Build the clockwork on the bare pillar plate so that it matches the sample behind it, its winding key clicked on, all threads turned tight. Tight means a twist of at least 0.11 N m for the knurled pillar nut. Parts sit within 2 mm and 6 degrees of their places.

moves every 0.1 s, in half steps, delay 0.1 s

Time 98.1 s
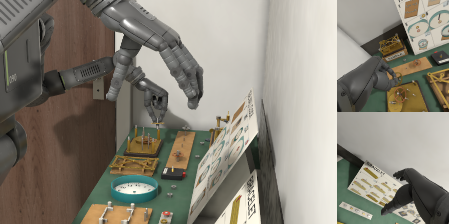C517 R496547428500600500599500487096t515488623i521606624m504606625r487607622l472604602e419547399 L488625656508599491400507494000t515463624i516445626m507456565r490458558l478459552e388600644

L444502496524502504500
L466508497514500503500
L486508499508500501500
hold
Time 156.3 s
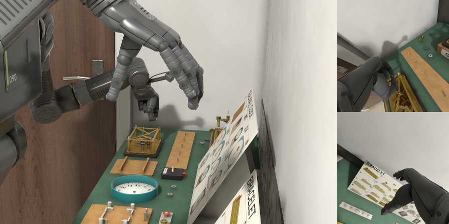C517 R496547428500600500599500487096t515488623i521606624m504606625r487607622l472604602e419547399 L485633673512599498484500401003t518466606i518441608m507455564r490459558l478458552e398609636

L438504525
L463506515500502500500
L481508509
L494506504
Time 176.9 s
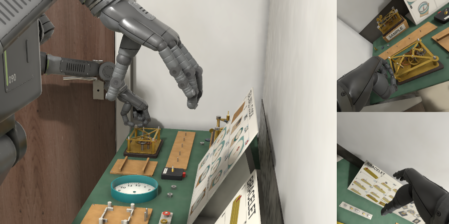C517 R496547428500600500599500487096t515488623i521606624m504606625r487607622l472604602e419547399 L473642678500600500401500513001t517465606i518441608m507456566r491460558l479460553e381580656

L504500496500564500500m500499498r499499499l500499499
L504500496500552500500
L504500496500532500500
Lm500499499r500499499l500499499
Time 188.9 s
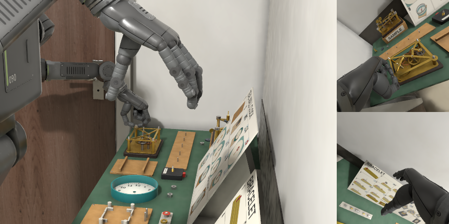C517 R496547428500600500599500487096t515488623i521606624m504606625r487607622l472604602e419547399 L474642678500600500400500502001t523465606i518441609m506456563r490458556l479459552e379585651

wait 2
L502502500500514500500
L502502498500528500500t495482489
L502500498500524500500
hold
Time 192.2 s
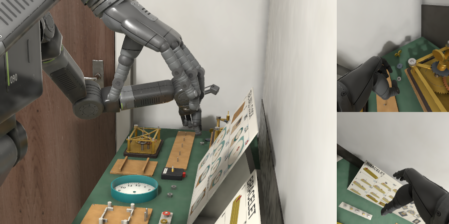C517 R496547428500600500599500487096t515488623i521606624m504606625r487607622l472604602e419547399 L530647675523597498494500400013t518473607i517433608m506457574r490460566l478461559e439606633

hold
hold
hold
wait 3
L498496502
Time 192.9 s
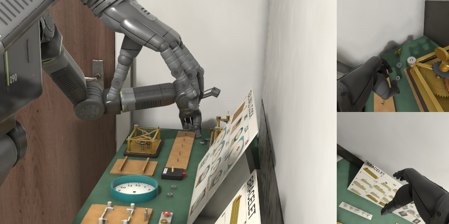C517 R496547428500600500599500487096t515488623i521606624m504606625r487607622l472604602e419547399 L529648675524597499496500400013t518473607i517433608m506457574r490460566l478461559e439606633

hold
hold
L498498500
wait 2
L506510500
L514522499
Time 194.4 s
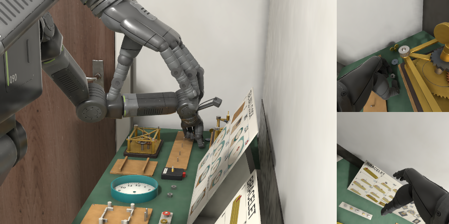C517 R496547428500600500599500487096t515488623i521606624m504606625r487607622l472604602e419547399 L531656675525597499496500400012t518472607i517433608m506457574r490460566l478461559e441607630

hold
Lt500495500i501505500
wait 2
Li500505500
Li500505500
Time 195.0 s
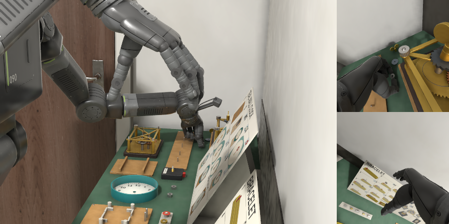C517 R496547428500600500599500487096t515488623i521606624m504606625r487607622l472604602e419547399 L531656675525597499496500400006t518468607i518438608m506457574r490460566l478461559e441607630

Lt499499500i500505500
Li500501500
Lt500500499i500501499
Lt500498498i500503498m500500497r500500497l501500497
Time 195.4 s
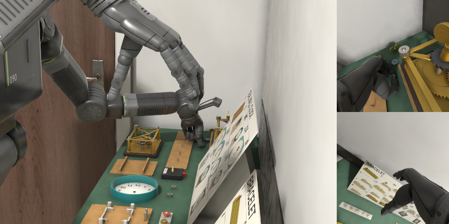C517 R496547428500600500599500487096t515488623i521606624m504606625r487607622l472604602e419547399 L531656675525597499496500400004t518467606i518441608m506457574r490460566l478461559e441607630

Li501503498
L500494500t501496499i501504499m500500497r500500497
L500486500t500498500m500500497r500500497l501500497
L500474500t500499500i500503499m500500497r500500497
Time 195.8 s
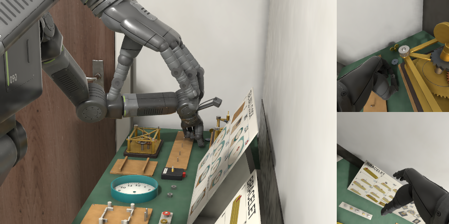C517 R496547428500600500599500487096t515488623i521606624m504606625r487607622l472604602e419547399 L532656675525597499496500400002t518467606i519442608m507457571r490460562l479461556e441607630

L498462502m500500497r500499498l500499498
L492452501500502500500
L484442501500504500500
L470438500500506500500e466496527
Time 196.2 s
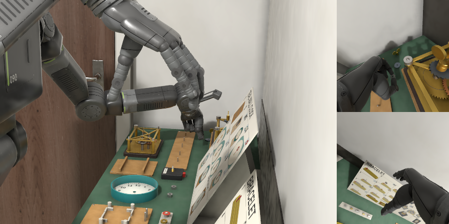C517 R496547428500600500599500487096t515488623i521606624m504606625r487607622l472604602e419547399 L531649675525597499495500400003t518467606i518442608m507457568r490459560l479460554e441606632

L452438500500506500500e451498532
L432442501500506500500e431500533
L412452499500508500500
L398464498498510500500
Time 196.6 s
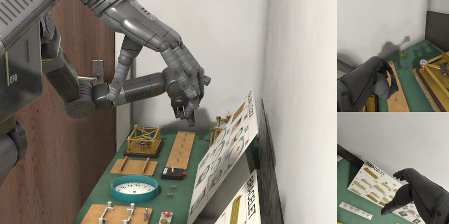C517 R496547428500600500599500488096t515488623i521606624m504606625r487607622l472604602e419547399 L518636675525597498490500400003t518467606i518442608m507457568r490459560l479460554e427606639

L390476497498510502500t500498499i501503498m500499500r500499499
L398486500498508502500i501504498m500499499
L412496499t500496499i501505498m500499498r499499498l500499499
L436502499500504500500
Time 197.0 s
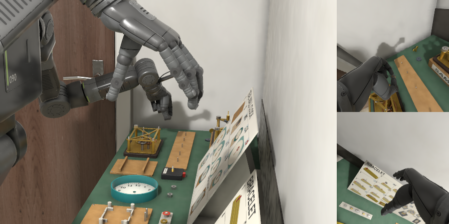C517 R496547428500600500599500488096t515488623i521606624m504606625r487607622l472604602e419547399 L498633675524597496485499401003t518467606i519442608m507456567r490458560l479460554e407607640

L464508499m500500498r499499498l500499498e458498497
L484508501t500497499i500503498m500500499r500500499l500500499
Lt500498499m500500501r500500501l500500501
hold
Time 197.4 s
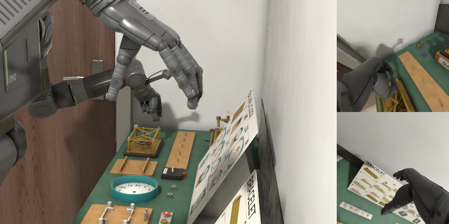C517 R496547428500600500599500487096t515488623i521606624m504606625r487607622l472604602e419547399 L493634674525597496484500401003t518467607i518442608m507456565r490458558l478459552e401607639

Lm500500502l501501502
L500500500
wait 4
L502500498
hold
L502500498
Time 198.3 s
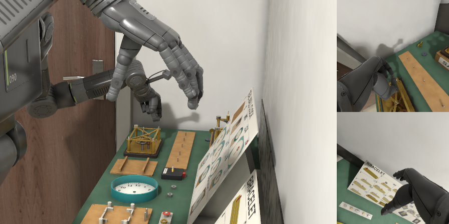C517 R496547428500600500599500487096t515488623i521606624m504606625r487607622l472604602e419547399 L493634674524597496484500401003t518467607i518442608m507456567r490458560l479460555e401607639

L502500500
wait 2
L500508500506500498500
L502516500510498495500
L500522498
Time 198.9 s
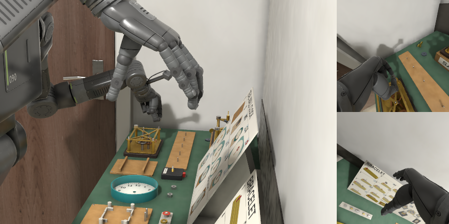C517 R496547428500600500599500487096t515488623i521606624m504606625r487607622l472604602e419547399 L493635675525597497484501401003t518467607i518442608m507456567r490458560l479460555e401607639

L500522498
L500518502
L500512504
L500508504
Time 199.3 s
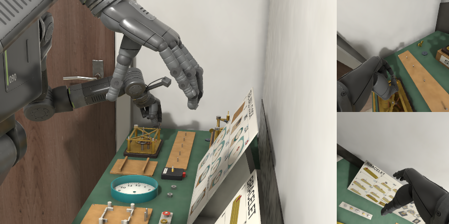C517 R496547428500600500599500487096t515488623i521606624m504606625r487607622l472604602e419547399 L494639675527596500485505401003t518467607i518442608m507456567r490458560l479460555e400609636

L500506502
L500506500
L500504500
L500504500
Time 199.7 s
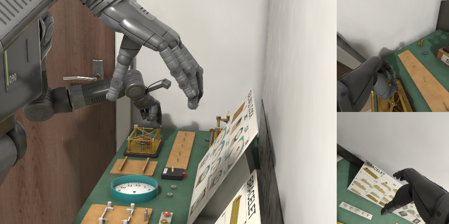C517 R496547428500600500599500487096t515488623i521606624m504606625r487607622l472604602e419547399 L493641675527596500485505401003t518467607i518442608m507456567r490458560l479460555e400609636

L500504500
L502502498
hold
hold
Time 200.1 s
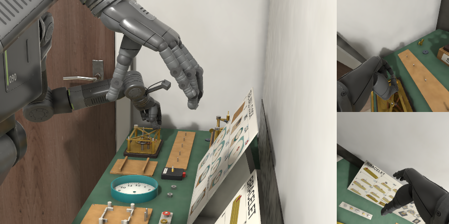C517 R496547428500600500599500487096t515488623i521606624m504606625r487607622l472604602e419547399 L493641675527596500485504401003t518467606i518441608m507456567r490458560l479460555e400609636

Li501503499m500500501r500500501
L502498500500502502500t500499500i500501500r500501500
L502498500502500506500t500501500i500499500m500500499r500500499
L502498500501500510500t500502500m500500499r500500499
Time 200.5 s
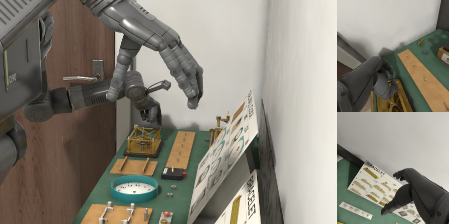C517 R496547428500600500599500488096t515488623i521606624m504606625r487607622l472604602e419547399 L493641675526596500484504401003t518467606i518441608m507456568r490458560l479460555e400609636

L502498498501500514500t500502500i500498500
L502498498499500518500t500503500i500498499
L502500498498500524500t500501500
L502500500500500526500
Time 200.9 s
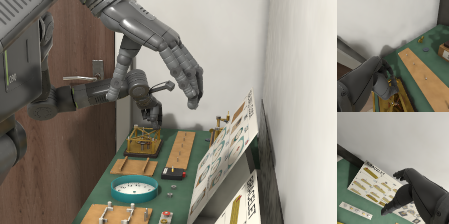C517 R496547428500600500599500487096t515488623i521606624m504606625r487607622l472604602e419547399 L493641675516599500484503401007t518470607i518439608m507456567r490458560l479460555e405608639

L502500500500500524500
L500498498500500520500i500499500m500500503r500500502l500500502
L489498491499500512500m500501505r500500503l500501503e505492510
L481498486m500500505r500500503l500501504
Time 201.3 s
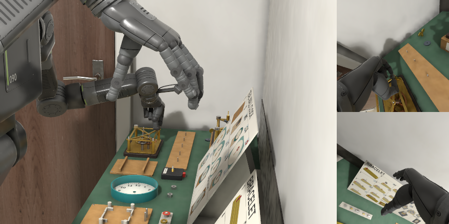C517 R496547428500600500599500487096t515488623i521606624m504606625r487607622l472604602e419547399 L493642675501600500484500401008t518470606i518438608m507456568r490459561l479460555e410606641

L495500488m500500504
L517500489r500500502
L527498486
L525498482i500504499
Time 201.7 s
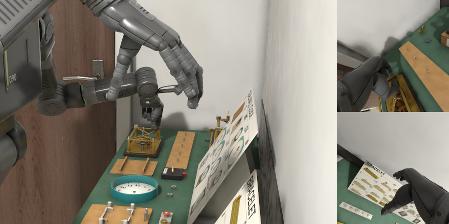C517 R496547428500600500599500488096t515488623i521606624m504606625r487607622l472604602e419547399 L492642673500600500484500401010t518470606i517434609m507456573r490459563l478461559e410606641

L518500495i500506498r500501501
L515500515
L508498529i501506498
L500496528i500501500r500500501
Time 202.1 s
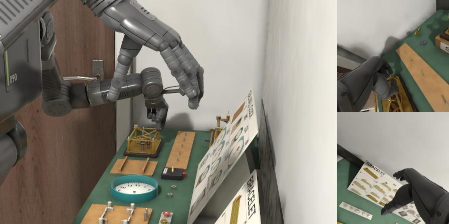C517 R496547428500600500599500487096t515488623i521606624m504606625r487607622l472604602e419547399 L496642674500600500484500401007t518470606i518438607m507456573r490459565l478461559e414605642

L485500517i500499501m500500501r500500501
L473500508l501500501
L471500510
L475500516i500499500
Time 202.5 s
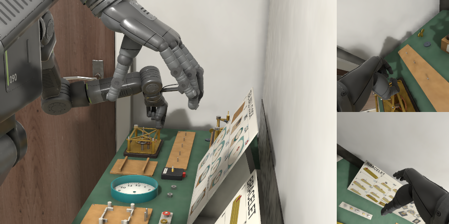C517 R496547428500600500599500487096t515488623i521606624m504606625r487607622l472604602e419547399 L494641676501600500483500401008t520470607i518438608m507456574r490460566l479461559e412605642

L480500504t496497499
L483500487t495496498e484502499
L492502475e490504497
L502502474t500499499
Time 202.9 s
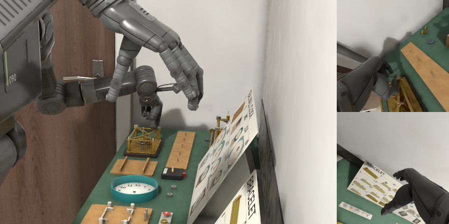C517 R496547428500600500599500488096t515488623i521606624m504606625r487607622l472604602e419547399 L490641676500600500484500401007t517469607i518437608m507456574r490459566l479461560e407605642

L517498483t501501500
L529496488
L529498486
L525500482
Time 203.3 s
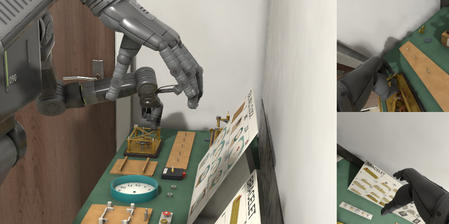C517 R496547428500600500599500488096t515488623i521606624m504606625r487607622l472604602e420547399 L492642673500600500484500401009t517469606i517434609m507456574r490459566l479461560e410606642

L518500497i501506498
L513500517i501507497
L506498531
L500498528i499500500
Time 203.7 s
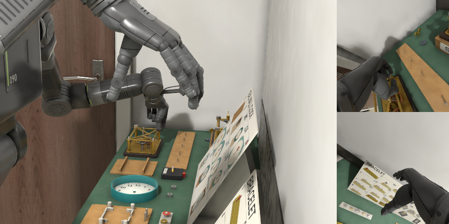C517 R496547428500600500599500487096t515488623i521606624m504606625r487607622l472604602e419547399 L496642674500600500484500401007t517470606i518438607m507456574r490459566l479461560e414606642

L485500517i500499501
L473498508
L471498510i500499500
L475500516t497498499
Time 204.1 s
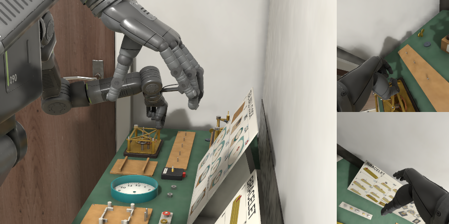C517 R496547428500600500599500487096t515488623i521606624m504606625r487607622l472604602e419547399 L494641676501600500483500401009t520471607i518438608m507456574r490459566l479461560e412605642

L480500504
L483502487t497496498
L492502475t498496497e490502495
L502502474t500499499
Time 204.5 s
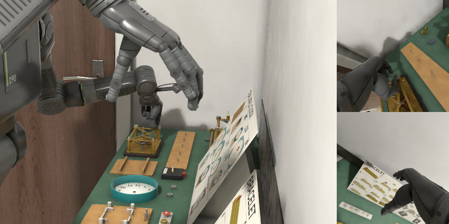C517 R496547428500600500599500488096t515488623i521606624m504606625r487607622l472604602e419547399 L490642676500600500484500401007t517469606i518437608m507456574r490459566l479461560e407606642

L517498483t501501500
L529498488t501501501
L529498486
L525500482i501504499
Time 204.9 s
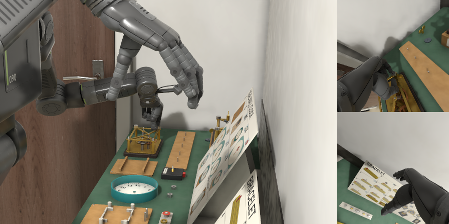C517 R496547428500600500599500488096t515488623i521606624m504606625r487607622l472604602e419547399 L493642673500600500484500401009t518469606i517433609m507456574r490459566l479461560e411606641

L518500497
L513500517i501507498
L506498531
L500498528i500501500
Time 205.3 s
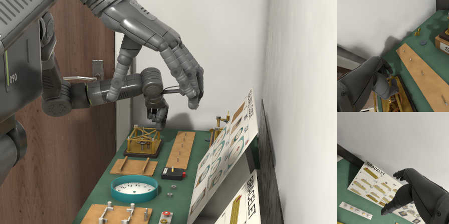C517 R496547428500600500599500487096t515488623i521606624m504606625r487607622l472604602e419547399 L496642674500600500484500401007t518469606i518438608m507456574r490459566l479461560e414605642

L485498517i500499500
L473498508
L471500510
L475500514t496499499
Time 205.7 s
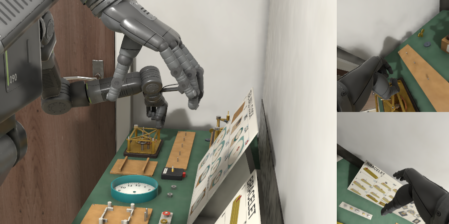C517 R496547428500600500599500487096t515488623i521606624m504606625r487607622l472604602e419547399 L494641677501600500483500401008t522470607i518437608m507456574r490459566l479461560e411605642

L482502503
L491502489t493497497
L503504484t495497498
L515502489t498499499e512498503
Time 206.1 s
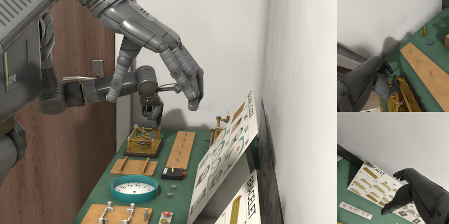C517 R496547428500600500599500488096t515488623i521606624m504606625r487607622l472604602e419547399 L491642676500600500484500401007t517469606i518437607m507456574r490459566l479461560e409606642

Lt501500500
Lt502501501
L500498498
hold
